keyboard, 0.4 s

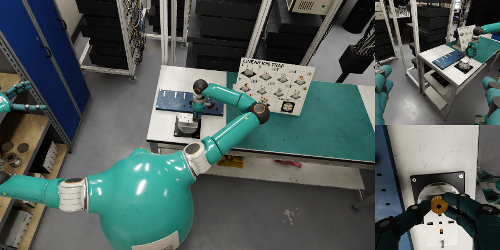R 112 1151 832, 1 100 0, -12 0 -99, 16, tips 0 -17 145, 12 16 146, -12 16 147. L -562 822 667, 71 34 61, 66 -2 -75, 126, tips 0 75 145, 12 -74 147, -12 -74 147. Base. Camera 1272, 4 83 56, 100 -5 0

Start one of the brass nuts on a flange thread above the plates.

R> d2 s1 e48 x15
